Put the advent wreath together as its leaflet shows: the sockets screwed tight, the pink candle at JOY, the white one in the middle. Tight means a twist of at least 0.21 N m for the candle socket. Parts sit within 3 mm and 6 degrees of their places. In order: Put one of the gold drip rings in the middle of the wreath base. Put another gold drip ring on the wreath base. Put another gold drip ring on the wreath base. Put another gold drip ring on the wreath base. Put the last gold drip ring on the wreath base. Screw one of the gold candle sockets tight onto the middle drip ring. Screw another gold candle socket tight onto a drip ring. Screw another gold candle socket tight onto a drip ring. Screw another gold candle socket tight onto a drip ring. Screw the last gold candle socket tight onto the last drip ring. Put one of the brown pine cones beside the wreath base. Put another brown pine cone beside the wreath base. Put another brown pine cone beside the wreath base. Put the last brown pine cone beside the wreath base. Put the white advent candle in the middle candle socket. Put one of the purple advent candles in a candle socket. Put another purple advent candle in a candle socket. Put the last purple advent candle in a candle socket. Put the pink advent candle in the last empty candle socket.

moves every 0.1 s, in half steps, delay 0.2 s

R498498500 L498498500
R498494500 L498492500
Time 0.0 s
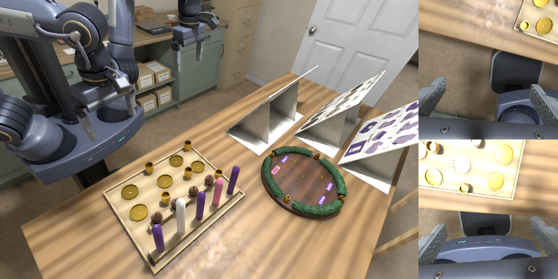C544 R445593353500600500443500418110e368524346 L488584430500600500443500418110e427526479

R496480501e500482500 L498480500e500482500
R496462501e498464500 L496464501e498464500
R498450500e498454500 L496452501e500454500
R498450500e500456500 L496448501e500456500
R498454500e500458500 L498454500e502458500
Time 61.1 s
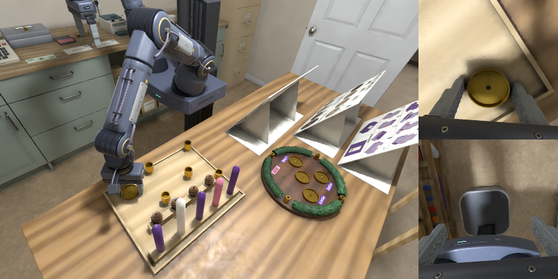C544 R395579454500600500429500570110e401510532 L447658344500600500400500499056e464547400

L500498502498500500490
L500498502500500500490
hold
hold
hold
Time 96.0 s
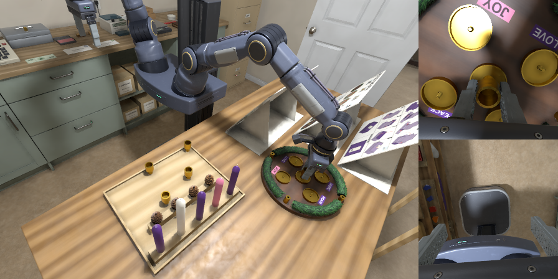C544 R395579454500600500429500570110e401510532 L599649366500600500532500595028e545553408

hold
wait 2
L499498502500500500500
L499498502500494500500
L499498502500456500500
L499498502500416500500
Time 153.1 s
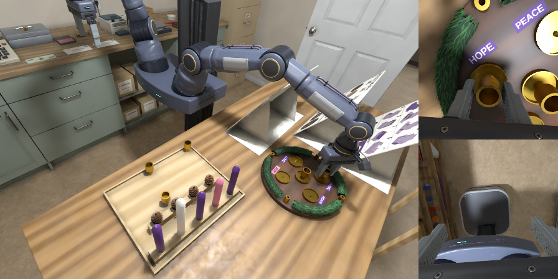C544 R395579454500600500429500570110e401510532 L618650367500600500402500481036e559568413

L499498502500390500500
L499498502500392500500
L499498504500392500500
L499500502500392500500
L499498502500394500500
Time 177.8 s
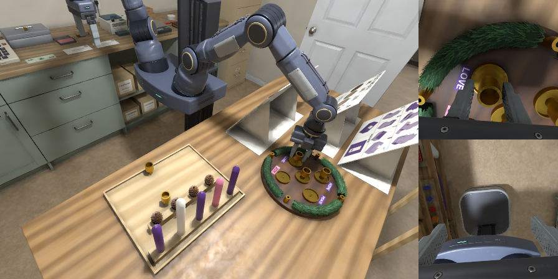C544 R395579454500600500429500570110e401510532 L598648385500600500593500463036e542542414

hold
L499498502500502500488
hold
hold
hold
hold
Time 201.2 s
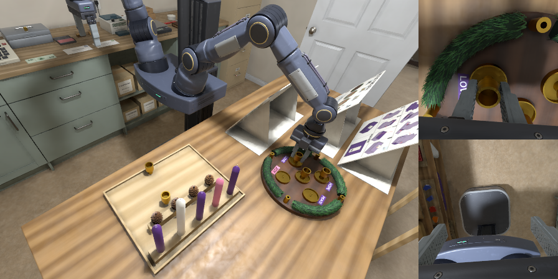C544 R395579454500600500429500570110e401510532 L599649385500600500566500425028e544543415

L500500502500610498500
L500500502500606498500
L500500502500604498500
L501500504500606498500
L501500504500608500500
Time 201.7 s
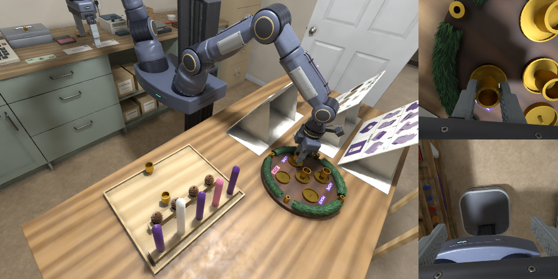C544 R395579454500600500429500570110e401510532 L599649385500600500474500403028e548542420

L501500504500610500500
L501500504500606500500
L501500504500606500500e518502525
L501500504500606500500
L501500504498606500500
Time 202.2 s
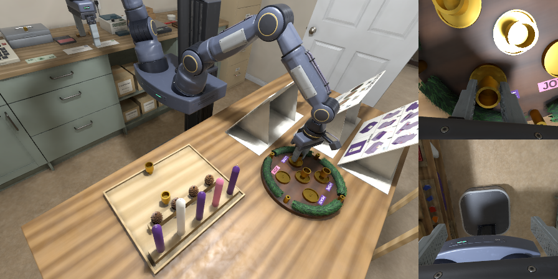C544 R395579454500600500429500570110e401510532 L598649385500600500405500468028e552542425

L501500504498604500500
L503500503500606498500
L503500503500608498500
L503500503500608498500
L503500503500606498500
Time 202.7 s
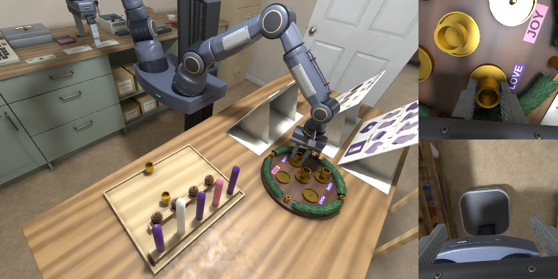C544 R395579454500600500429500570110e401510532 L598649385500600500421500561028e556543430

L503500503500602498500e520510524
L505500503498586499500
L505500503498566499500
L502500501500538500500
hold
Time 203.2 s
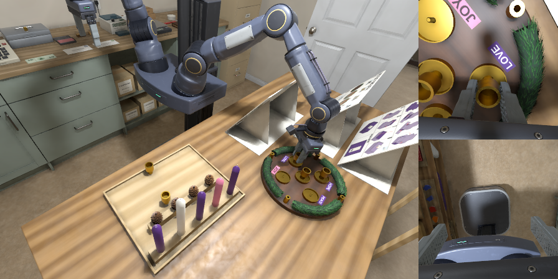C544 R395579454500600500429500570110e401510532 L598649385500600500500500600029e560545436

hold
hold
L499500502500516498500
L499500502500526498500
L499500502500522500500
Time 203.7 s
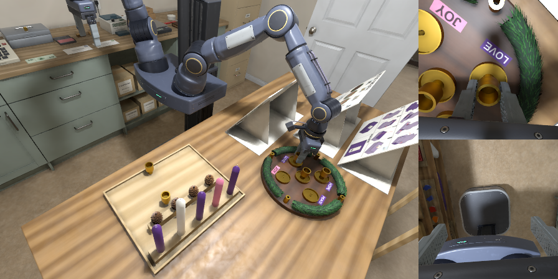C544 R395579454500600500429500570110e401510532 L599649385500600500516500599028e561546437

hold
hold
L499500502500502500511
hold
hold
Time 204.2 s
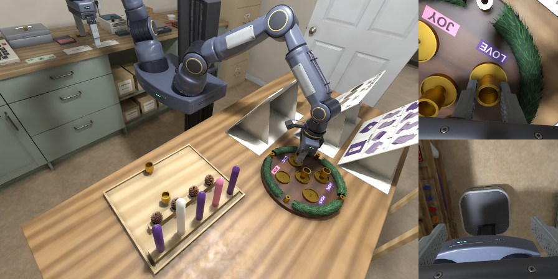C544 R395579454500600500429500570110e401510532 L599650385500600500528500596028e561546437

hold
hold
hold
L499478502
L497454503500496500500
L485430499500478500500
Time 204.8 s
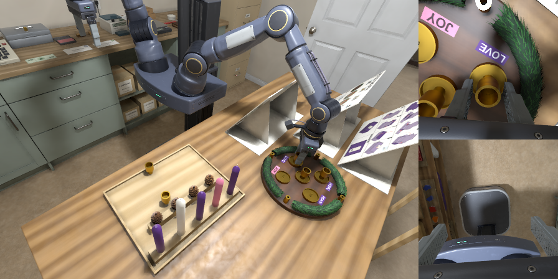C544 R395579454500600500429500570110e401510532 L599650385500600500529500596039e562546437

L468420495500458500500e441440485
L438436488500448500500e426436474
L412466482500450500500
L397490481500450500500
L393500480500454500500
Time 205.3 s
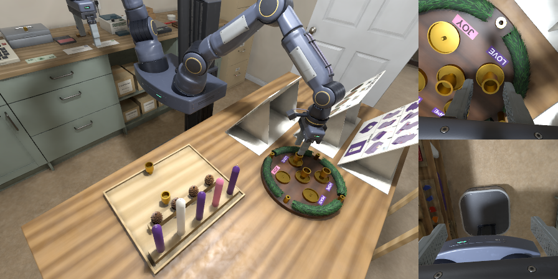C544 R395579455500600500429500570110e401510532 L594635384500600500509500600039e550534435

L393502480500456502500
L393502480500454502500
L393504480500454500500
L393504480500454500500
L393502480500454500500
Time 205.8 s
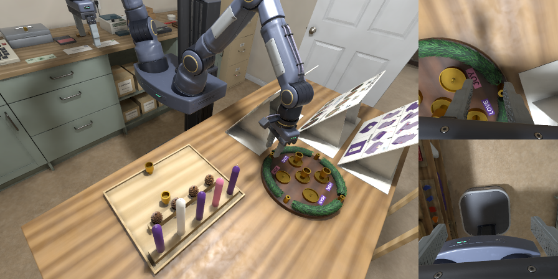C544 R395579454500600500429500570110e401510532 L564634377500600500462500592039e537525432

L395502479500456500500
L395504479499456502500
L393504480499454502500
L396502477500454500500
L395502471500454500500e485512469
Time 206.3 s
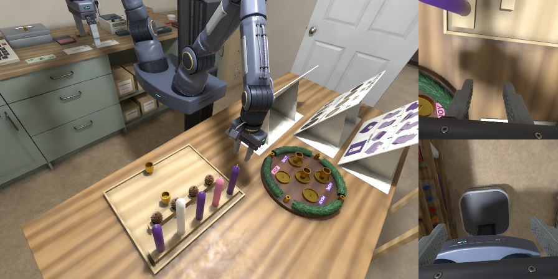C544 R395579454500600500429500570110e401510532 L536635371500600500428500569039e529523428

L399504464500454502500e487518462
L404504457500454502500e481522455
L406502448500454500500e473526447
L411502443498454500500e469530446
L412502438498454500500e464534443
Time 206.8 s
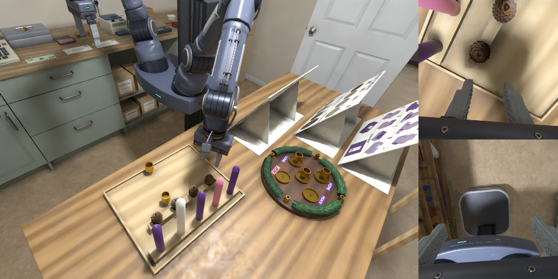C544 R395579454500600500429500570110e401510532 L509637361500600501406500534039e524526419

L413504436500454500500
L415504435500454500500
L420506438499456502500
L441518456498462500500
L468530479498470500500
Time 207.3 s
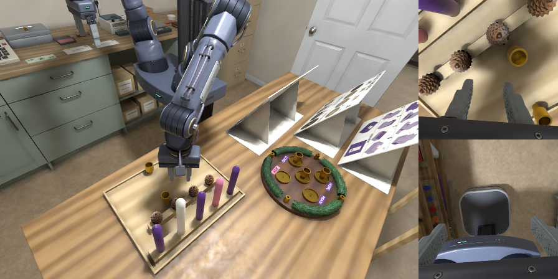C544 R395579454500600500429500570110e401510532 L486638344500600501400501492039e513536403

L488522493498484500500
hold
hold
L501498504500500500500
hold
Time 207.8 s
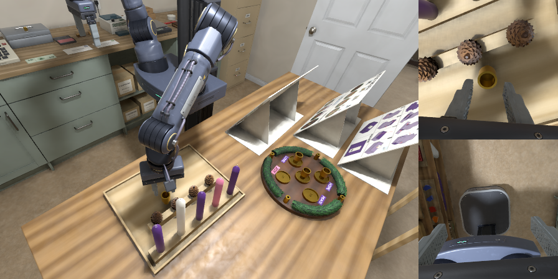C544 R395579454500600500429500570110e401510532 L477643338500600500404500471039e507542397

hold
hold
L502520501
L504542501
L502548501
L500540502498500500500
